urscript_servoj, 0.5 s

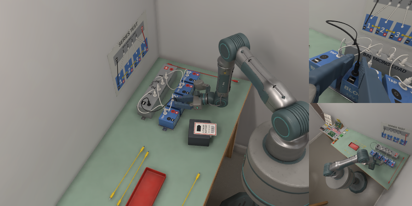R joints 30 74 106 126 78 1, 642 -124 91, 90 40 -19, 41 -91 0, 18. Torso joints 312. Camera -12 893 1447, 41 -52 -75, -83 -56 -7
servoj([0.5195, 1.2830, 1.8438, 2.2006, 1.3698, 0.0102])
rq_move(205)
set_torso([0.312])

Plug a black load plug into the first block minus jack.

servoj([0.4459, 1.0658, 1.9170, 2.1793, 0.8685, 0.1548])
